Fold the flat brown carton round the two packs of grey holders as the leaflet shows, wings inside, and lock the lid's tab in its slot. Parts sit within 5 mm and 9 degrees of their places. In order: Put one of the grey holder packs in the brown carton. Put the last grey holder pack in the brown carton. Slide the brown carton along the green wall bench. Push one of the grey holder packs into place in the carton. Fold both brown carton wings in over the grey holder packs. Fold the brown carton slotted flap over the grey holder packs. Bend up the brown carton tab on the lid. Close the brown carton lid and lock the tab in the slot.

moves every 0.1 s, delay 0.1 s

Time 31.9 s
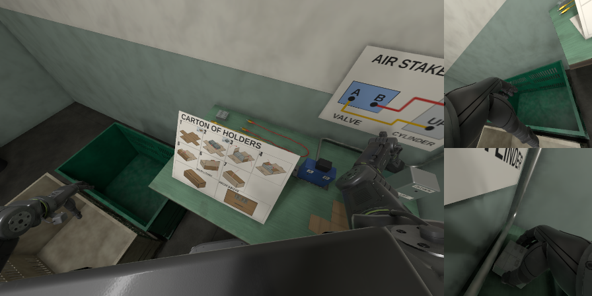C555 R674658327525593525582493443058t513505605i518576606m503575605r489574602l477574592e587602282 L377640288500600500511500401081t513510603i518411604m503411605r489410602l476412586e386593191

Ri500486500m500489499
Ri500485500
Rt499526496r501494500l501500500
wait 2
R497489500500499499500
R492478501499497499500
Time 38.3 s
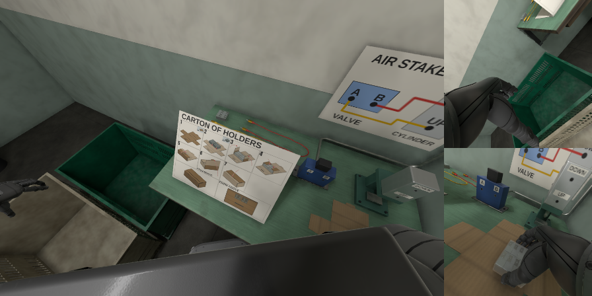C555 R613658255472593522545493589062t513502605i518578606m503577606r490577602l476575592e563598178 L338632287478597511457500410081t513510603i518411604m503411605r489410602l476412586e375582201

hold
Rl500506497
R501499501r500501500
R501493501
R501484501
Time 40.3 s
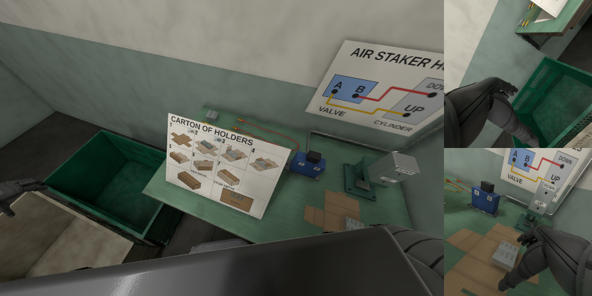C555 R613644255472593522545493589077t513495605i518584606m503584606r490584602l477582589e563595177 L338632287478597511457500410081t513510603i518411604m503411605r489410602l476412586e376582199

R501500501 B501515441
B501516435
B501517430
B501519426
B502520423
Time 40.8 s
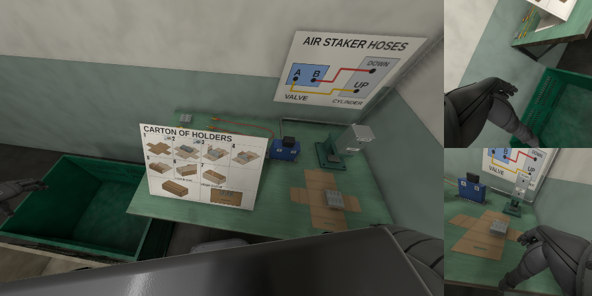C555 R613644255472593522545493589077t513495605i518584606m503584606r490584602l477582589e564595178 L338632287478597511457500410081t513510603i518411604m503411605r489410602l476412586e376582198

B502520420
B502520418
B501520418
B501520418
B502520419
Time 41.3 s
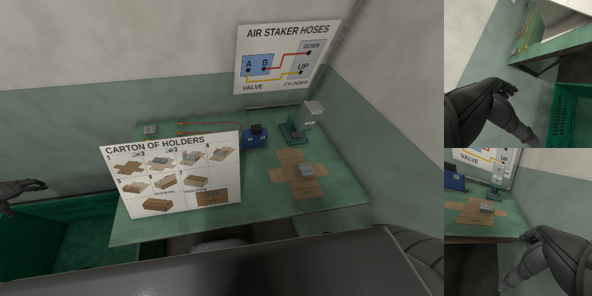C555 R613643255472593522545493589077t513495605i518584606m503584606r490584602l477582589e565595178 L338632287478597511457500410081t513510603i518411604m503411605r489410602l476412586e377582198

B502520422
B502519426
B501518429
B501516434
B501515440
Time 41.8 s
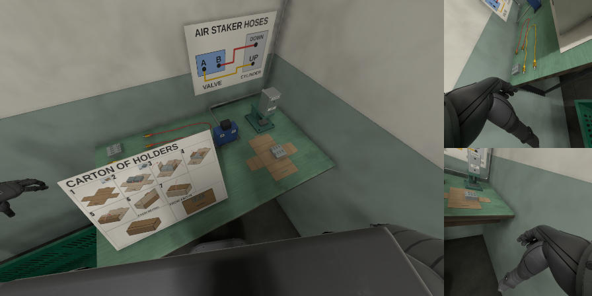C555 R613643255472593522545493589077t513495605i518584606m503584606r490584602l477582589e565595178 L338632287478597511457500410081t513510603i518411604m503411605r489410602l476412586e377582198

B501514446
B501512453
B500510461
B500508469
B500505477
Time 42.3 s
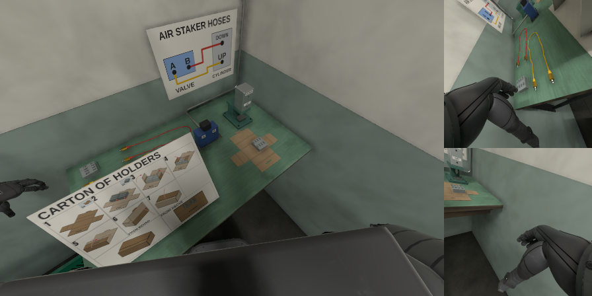C555 R613643255472594522545493589077t513495605i518584606m503584606r490584602l477582589e564595177 L338632287478597511457500410081t513510603i518411604m503411605r489410602l476412586e376582200

B500503486
B500501494
hold
hold
hold
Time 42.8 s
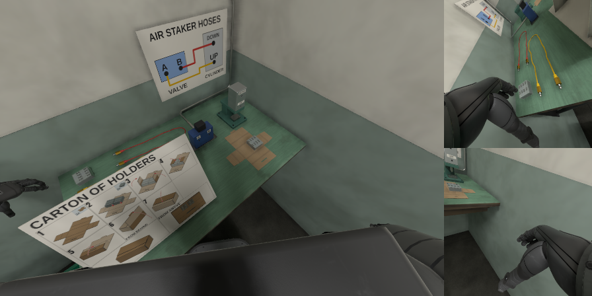C555 R613644255472593522545493589077t513495605i518584606m503584606r490584602l477582589e562595176 L338632287478597511457500410081t513510603i518411604m503411605r489410602l476412586e375582201

L506506523501507502500t500499500r500504500l500503501
L510513545502513504500t500489503i500506502m500503501
L514518561503518506500t500499501i500502501m500502500r500502500l500501500
L513521565504519507500t500490502i500504501m500502500r500501500l500500501
L512521561505518507500t500479502i500509502m500505500
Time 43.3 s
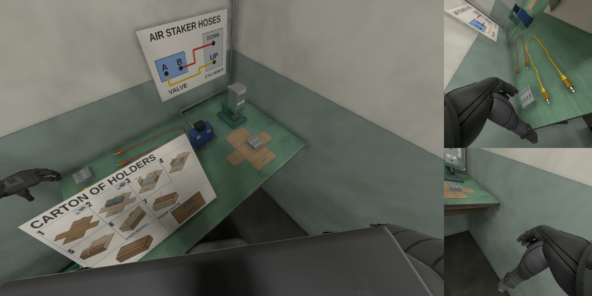C555 R613643255472593522545493589077t513495605i518584606m503584606r490584602l477582589e562595176 L341637301476596516444500417080t513506605i518415605m503413606r490413602l476415587e372581211

L510521554505517506500t500499500i500499500m500501500
L509521542505514505500t500510498
L508519531504512504500
L506514519
hold
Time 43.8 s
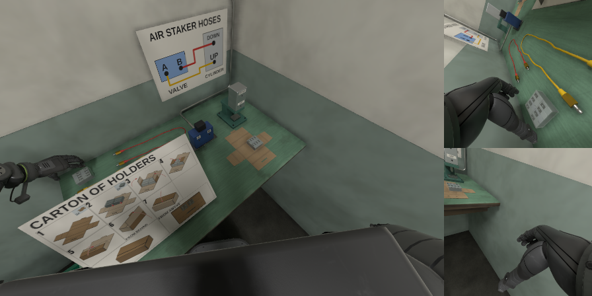C555 R613643255472594521545493589077t513495605i518584606m503584606r490584602l477582589e562595176 L345645320474593527428500430078t512506605i518416606m503414606r490414602l477415587e373589230

hold
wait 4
L501499500
L502499500
hold
hold
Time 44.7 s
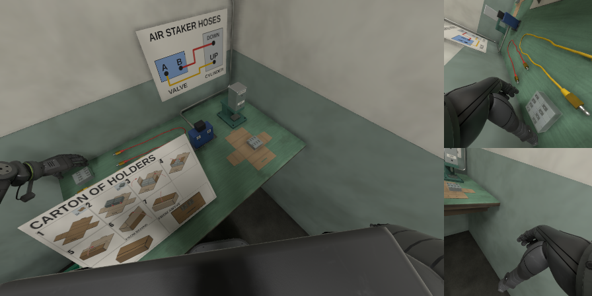C555 R613644255472593521545493589077t513495605i518584606m503584606r490584602l477582589e562595176 L346647321474592528427500432080t512507604i518415606m503414606r490414602l477415587e374591233

hold
L500510500
L500521499
L500529499
L501529500
L501523500
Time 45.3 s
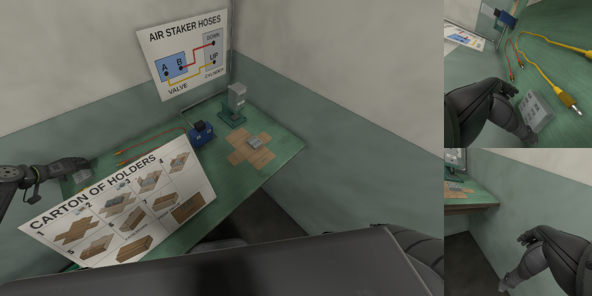C555 R613644255472593521545493589077t513495605i518584606m503584606r490584602l477582589e562595176 L345653321474592528427500432080t512507604i518415606m503414606r490414602l477415587e376593235

L501517500
L501510500
hold
hold
Lt500497500m500502500r500503500
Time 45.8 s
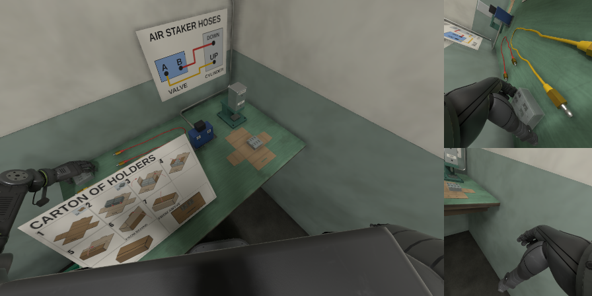C555 R613644255472593521545493589077t513495605i518584606m503584606r490584602l477582589e562595176 L345659321474592528427500432080t512507604i518415606m503414606r490414602l477415587e378597237

Lt500491500i500506500m500508500r500508500l500504502
Lt500488500i500509500m500511500r500512500l500507503
Lt500489500i500507499m500511500r500512500l500508503
Li500504498m500511500r500506500l500508502
Lt500495500i500494500m500499500r500499500l500501501
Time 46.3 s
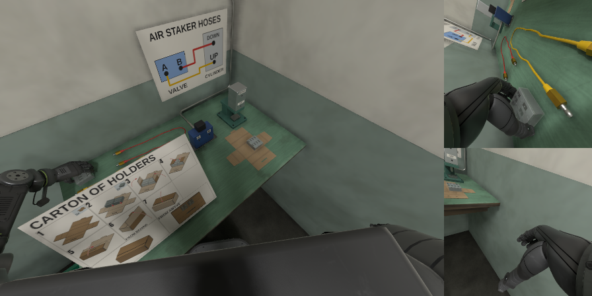C555 R613644255472593521545493589077t513495605i518584606m503584606r490584602l477582589e562595176 L345659321474592528427500432059t513497605i518424606m503425606r489426602l477423591e378597237

Lt500483499i500500501m500500499
Lt500473497i500507502m500504499r501500500
Lt500474497i500511501m500509499r500505500
Lt500474496i500513500m500513499l500502501
Lr500506500
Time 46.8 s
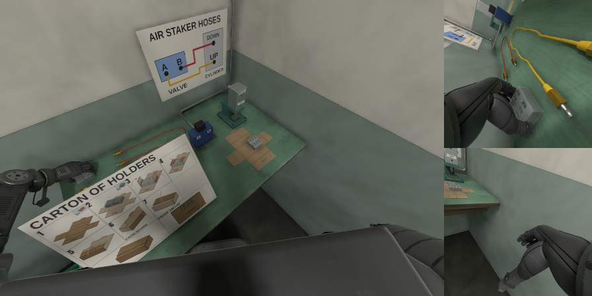C555 R613644255472593521545493589077t513495605i518584606m503584606r490584602l477582589e562595176 L345659321474592528427500432057t513492605i518422607m503423605r489423602l477423591e378597238

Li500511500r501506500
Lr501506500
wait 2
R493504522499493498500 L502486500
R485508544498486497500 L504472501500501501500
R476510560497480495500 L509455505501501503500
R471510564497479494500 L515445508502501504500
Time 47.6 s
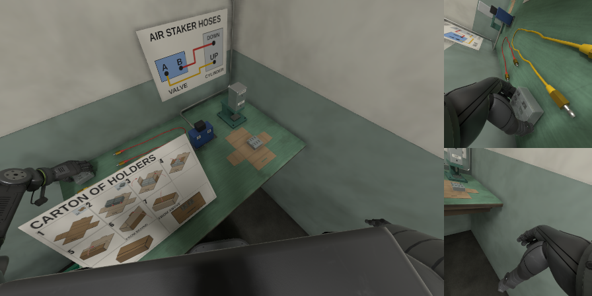C555 R611645261472594519539493592077t513495605i518584606m503584606r490584602l477582589e566597178 L346656321474592528427500432057t513493605i518423606m503424605r489424602l476425592e377595236

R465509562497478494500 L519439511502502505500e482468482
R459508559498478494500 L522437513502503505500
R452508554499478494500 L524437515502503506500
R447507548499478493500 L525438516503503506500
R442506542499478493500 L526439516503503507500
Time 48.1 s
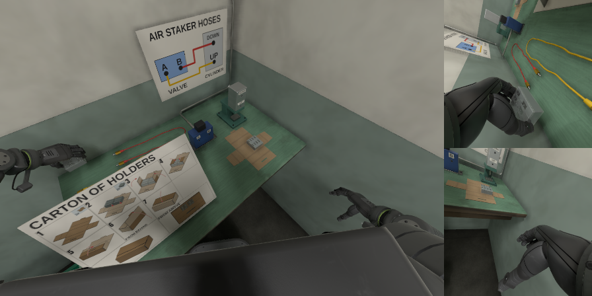C555 R596649286476597506509496600077t513495605i518584606m503584606r490584602l477582589e580604191 L352632326467589531425496434057t513493605i518423606m503424605r489424602l476425592e370583229

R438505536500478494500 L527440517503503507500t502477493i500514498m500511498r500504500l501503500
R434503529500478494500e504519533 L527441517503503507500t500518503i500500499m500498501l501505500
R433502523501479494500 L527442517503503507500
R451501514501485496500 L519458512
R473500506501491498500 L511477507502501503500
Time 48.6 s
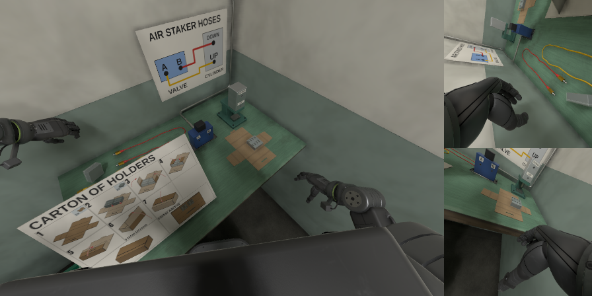C555 R571651301485599499477498597077t513495605i518584606m503584606r490584602l477582589e584612205 L363607333460584535424490436035t513481604i518434606m503434605r490432602l477430592e367574231

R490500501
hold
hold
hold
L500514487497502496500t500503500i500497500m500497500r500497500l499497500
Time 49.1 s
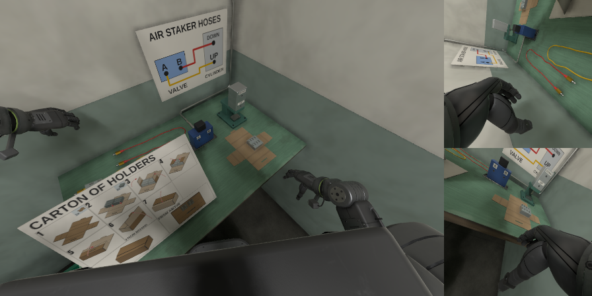C555 R564652303487599499470497595077t513495605i518584606m503584606r490584602l477582589e584614208 L366602335458583537423489437044t513489605i518432606m503432605r490432602l477430592e367573233

L499529475495504492500t500509500i500491500m500491500r500492500l500495500
L498542465493505490500t500514500i500487500m500487500r500487500l500491498
L498545463492506489500t500515499i500487500m500486500r500486500l500491496
L499547463492506489500l500492496
L499548465492506489500i500496499l499494497
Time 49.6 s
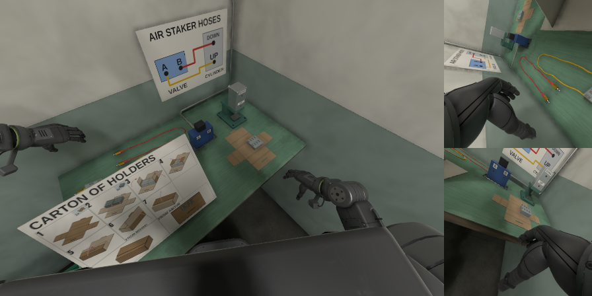C555 R564652303487599499470497595077t513495605i518584606m503584606r490584602l477582589e584614208 L365613326468589533419493441071t513503605i518418606m503419606r490419602l477421590e367571226

L499550466492505490500
L500551468492505491500i500499500l499496498
L501549471493504492500
L502545476495504494500
L503536483
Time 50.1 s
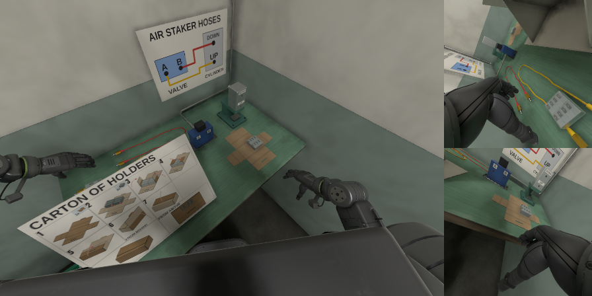C555 R564652303487599499470497595077t513495605i518584606m503584606r490584602l477582589e584614208 L365634312483595525414499448080t513507604i518414605m503415606r490414602l477417588e369579221

L503527490498501498500
L502516495
hold
L501502499
hold
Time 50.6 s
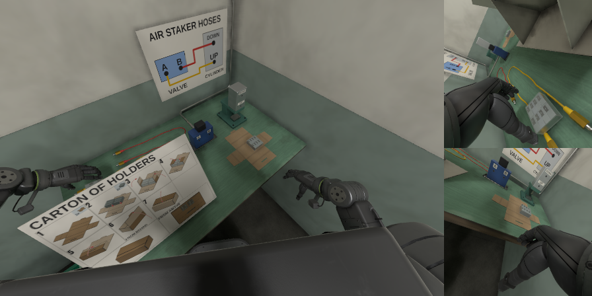C555 R564652303487599499470497595077t513495605i518584606m503584606r490584602l477582589e584614208 L366645308487597523413500450080t513507604i518414605m503415606r490414602l477417588e372585220

hold
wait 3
L500499498
hold
hold
hold
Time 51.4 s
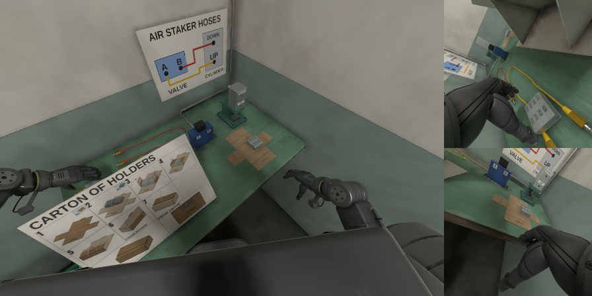C555 R564652303487599499470497595077t513495605i518584606m503584606r490584602l477582589e584614208 L366645307487597523413500450080t513507604i518414605m503415606r490414602l477417588e372585220

L501511499497500502500
L501524498495500503500
L501531498495500503500
L501530499
L501524499
L501517499
